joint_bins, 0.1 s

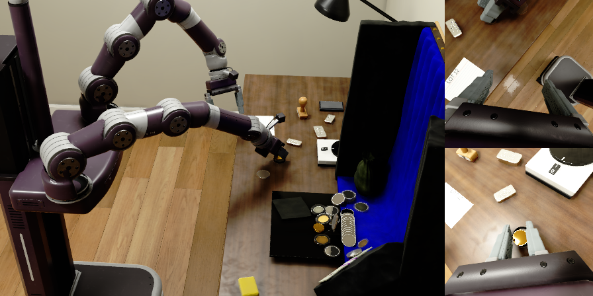R joints -31 76 5 41 -146 -21 -45, 642 219 31, 44 50 -75, 76 -65 0, 29. L joints 31 35 2 106 39 44 58, 458 314 113, 22 -38 -90, -87 -49 -1, 94. Torso joints 615. Camera 616 -1514 1285, -8 81 -58, 100 9 -1

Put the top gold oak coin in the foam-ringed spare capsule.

128 129 127 127 127 127 128 73 128 128 128 128 128 128 128 255 128
